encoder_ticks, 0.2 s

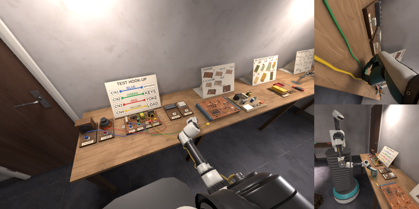R joints -1 19 90 -28 -55 7, 426 -476 13, -7 -68 -73, 100 -10 0, 5, tips 15 32 124, 16 61 125, 6 44 73, -10 41 65, -22 39 58. Torso joints 387. Base. Head -20 42. Camera 77 -33 694, 69 -25 -68, -34 -94 0
2032,2266,3070,1732,1419,2127,5,15,32,124,16,61,125,6,44,73,-10,41,65,-22,39,58,387,0,0,2048,1821,2527

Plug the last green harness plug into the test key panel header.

2031,2267,3076,1735,1414,2124,0,16,41,122,17,54,123,6,44,70,-10,41,62,-20,40,56,387,0,0,2048,1822,2526
